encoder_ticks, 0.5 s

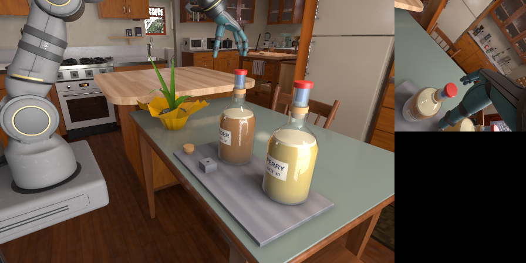R joints -6 18 -19 69 8 57 -5, 582 -59 375, 2 -2 -100, 99 -12 2, 81, tips 13 -10 104, 18 89 104, 4 90 106. Torso joints 531. Base. Camera 117 -607 423, 50 78 -39, 84 -54 -1
1978,2250,1836,2828,2136,2691,1987,81,13,-10,104,18,89,104,4,90,106,531,0,0,2048

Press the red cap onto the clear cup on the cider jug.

1939,2087,1837,2956,2064,2721,2019,81,13,-11,104,18,89,104,4,90,106,531,0,0,2048
